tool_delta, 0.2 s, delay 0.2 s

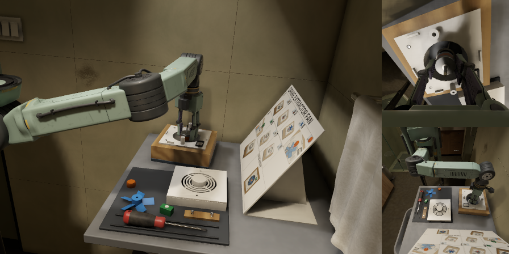R 14 441 997, 0 100 0, 88 0 -47, 43. Base. Camera 522, 3 39 92, 100 -7 0

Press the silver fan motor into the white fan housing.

R499501511500500500489 B500500500
